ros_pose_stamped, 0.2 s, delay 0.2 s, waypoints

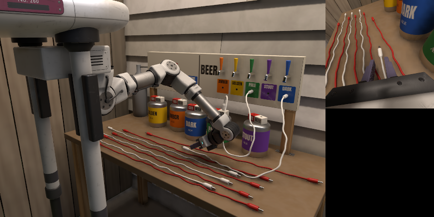R 702 -91 44, 8 82 -56, 99 -10 0, 27. Base. Camera -215 -724 539, 71 65 -27, 67 -74 -1
pose: {position: {x: 0.7016, y: -0.0913, z: 0.0445}, orientation: {x: -0.657, y: -0.591, z: -0.347, w: 0.315}}
gripper: {position: 0.0268}
base: {forward: 0.0000, left: 0.0000, turn_left: 0.000}

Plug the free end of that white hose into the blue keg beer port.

pose: {position: {x: 0.7103, y: -0.0563, z: 0.0345}, orientation: {x: -0.658, y: -0.590, z: -0.346, w: 0.314}}
base: {forward: -0.0003, left: 0.0001, turn_left: 0.000}
